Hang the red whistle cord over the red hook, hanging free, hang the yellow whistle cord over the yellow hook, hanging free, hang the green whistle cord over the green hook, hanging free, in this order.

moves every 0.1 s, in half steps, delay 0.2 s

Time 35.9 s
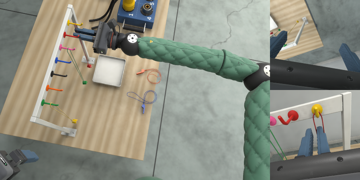C574 R454675355402500518518500598010e631673311 L443618235500600500428500431110e393581120

R501496496500500500497
hold
hold
R500496497
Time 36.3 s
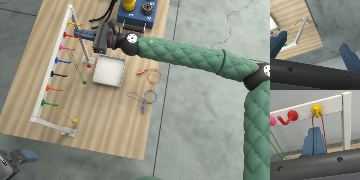C574 R454675355402500518518500598000e631673311 L443618235500600500428500431110e393581120

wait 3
R502486494
R506474492501502498500
R511464491
R514460491
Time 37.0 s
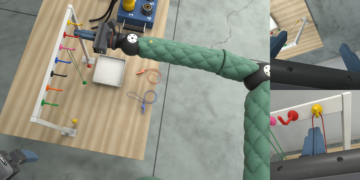C574 R454674355402500518518500598000e631672311 L443618235500600500428500431110e393581120

R514460491
R515464493
R519478494
R526490492
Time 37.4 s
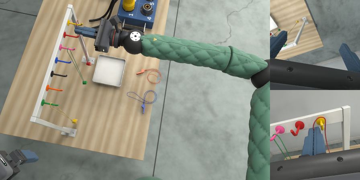C574 R457667353402500519519500598000e634664311 L443618235500600500428500431110e393581120

R534494490
R541494488
R544500473
R543506457
